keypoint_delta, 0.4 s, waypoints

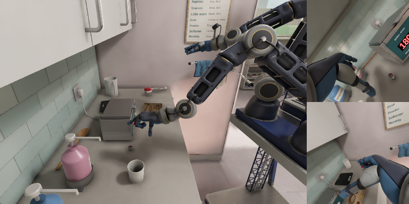R 187 146 920, -93 36 -10, -8 8 99, 81, tips 13 -10 103, 18 89 104, 3 90 105, -11 90 102. L -59 411 586, -48 87 6, 87 49 -13, 61, tips 13 11 103, 13 -89 104, 6 -37 62, -8 -34 56. Camera 562, 0 44 90, 100 0 0

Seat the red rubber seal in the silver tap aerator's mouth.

R500500500 L550452471462488501480474486t500499501i500500500m500500500r500500500
